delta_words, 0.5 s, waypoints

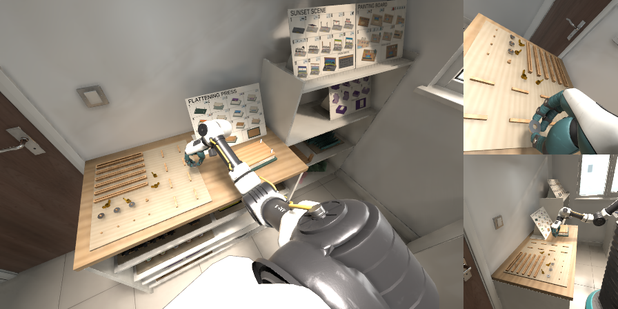R -163 610 524, -8 100 0, -100 -8 3, 11, tips 14 34 123, 24 64 126, 6 56 124, -10 43 56, -22 42 51. Base. Head -40 46. Camera 707, 0 72 69, 100 0 0

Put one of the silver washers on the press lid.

R right 128 up 20 away 79 tipaway 1 cw 21 tipleft 4 close 11t503508498i498488496m500502500r500500500l500500500 B500500500
